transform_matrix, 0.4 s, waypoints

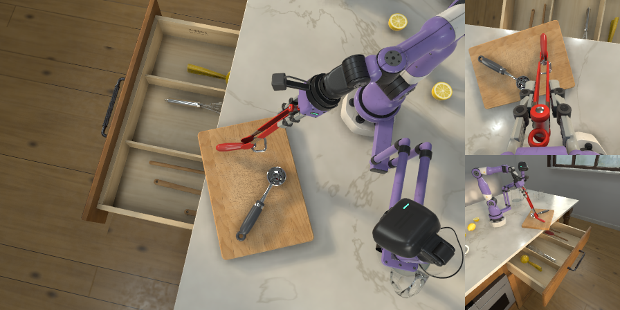R 249 166 425, 44 16 -88, 20 -98 -7, 18. Camera 296 452 1161, 6 -24 -97, -98 -21 -1
matrix: 0.874 0.204 0.440 0.249 0.150 -0.976 0.156 0.166 0.462 -0.070 -0.884 0.425; gripper: 0.018

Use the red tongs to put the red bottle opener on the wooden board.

matrix: 0.900 0.202 0.386 0.259 0.165 -0.978 0.127 0.172 0.403 -0.051 -0.914 0.412; gripper: 0.010
